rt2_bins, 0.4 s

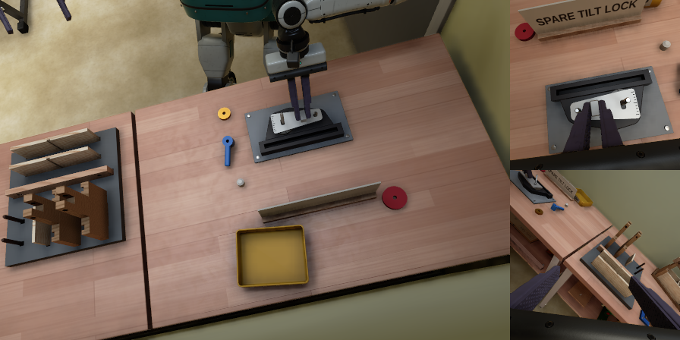R 333 -396 236, 71 44 -54, 69 -60 42, 128. L 435 274 62, 40 14 -91, 33 -95 0, 15. Base. Camera 867 346 867, -31 -19 -93, -17 97 -14

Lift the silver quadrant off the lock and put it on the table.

0 128 128 128 128 128 128 0 128 128 155 128 128 128 255 128 128 128
